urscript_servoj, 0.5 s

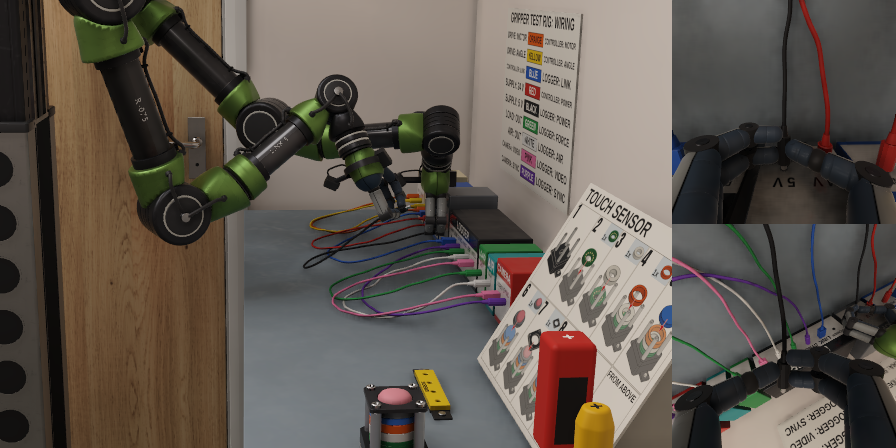R joints -23 11 115 -33 -112 -58, 573 -73 131, 56 24 -79, 14 91 38, 6, tips 0 -12 128, 12 11 130, -12 10 130. L joints -14 39 57 -40 -101 -88, 679 139 39, -1 0 -100, 11 99 0, 3, tips 0 10 125, 12 -10 130, -12 -11 130. Torso joints 645. Base. Camera 292 -1774 527, 10 97 -23, 100 -9 1
servoj([-0.4014, 0.1868, 2.0091, -0.5753, -1.9478, -1.0072]) # right
rq_move(244) # right
set_thumb([0.000, -0.012, 0.128]) # right
set_index([0.012, 0.011, 0.130]) # right
set_middle([-0.012, 0.010, 0.130]) # right
servoj([-0.2525, 0.6858, 1.0016, -0.7052, -1.7587, -1.5386]) # left
rq_move(249) # left
set_thumb([0.000, 0.010, 0.125]) # left
set_index([0.012, -0.010, 0.130]) # left
set_middle([-0.012, -0.011, 0.130]) # left
set_torso([0.645])
set_base([0.000, 0.000, 0.0000])

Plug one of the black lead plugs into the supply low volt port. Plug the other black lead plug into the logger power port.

servoj([-0.4020, 0.1857, 2.0112, -0.5758, -1.9485, -1.0072]) # right
rq_move(255) # right
set_thumb([0.000, -0.004, 0.123]) # right
set_index([0.012, 0.003, 0.126]) # right
set_middle([-0.012, 0.003, 0.127]) # right
servoj([-0.2518, 0.6952, 0.9956, -0.7050, -1.7697, -1.5338]) # left
rq_move(255) # left
set_thumb([0.000, 0.003, 0.121]) # left
set_index([0.012, -0.001, 0.124]) # left
set_middle([-0.012, -0.001, 0.124]) # left
